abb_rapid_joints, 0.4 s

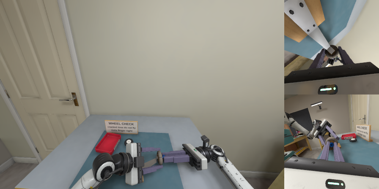R joints 12 30 3 78 -62 91 -66, 455 -191 92, 12 99 0, 93 -12 -34, 18. L joints 33 12 -49 103 -126 52 116, 460 -158 92, 26 -86 -44, 77 -9 63, 58. Torso joints 377. Base. Camera 161 -18 536, 92 -19 -35, -20 -98 0
T_ROB_R: MoveAbsJ [12.4,29.6,2.8,78.3,-62.0,91.1,-66.3], vmax, fine, tool0;
T_ROB_R: g_MoveTo 17.6;
T_ROB_L: MoveAbsJ [32.7,12.0,-48.6,102.8,-126.3,52.4,115.8], vmax, fine, tool0;
T_ROB_L: g_MoveTo 57.6;
Set_torso [377.0];
Set_base [0.0,0.0,0.0];

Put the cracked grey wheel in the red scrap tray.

T_ROB_R: MoveAbsJ [12.9,24.6,8.7,78.3,-67.8,95.7,-116.1], vmax, fine, tool0;
T_ROB_R: g_MoveTo 9.7;
T_ROB_L: MoveAbsJ [32.7,12.0,-48.7,102.6,-126.4,52.4,115.7], vmax, fine, tool0;
T_ROB_L: g_MoveTo 47.0;
Set_torso [377.9];
